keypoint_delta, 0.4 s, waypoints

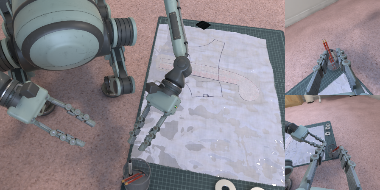R -135 553 322, 82 53 -21, -41 30 -86, 40. L 1 672 361, -51 51 -69, -78 7 62, 27. Camera 850, 1 79 62, 100 -2 0

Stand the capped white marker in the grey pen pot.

L516439522500500499500500499
